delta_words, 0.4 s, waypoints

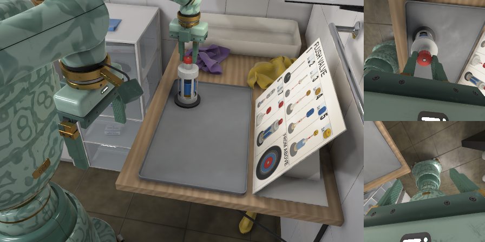R -136 380 395, 0 100 0, -38 0 -93, 110. L 23 526 922, 1 100 0, 94 -1 -34, 32. Base. Camera 1503, 0 65 76, 100 0 0

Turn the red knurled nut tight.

R right 0 L down 3 cw 4 close 32
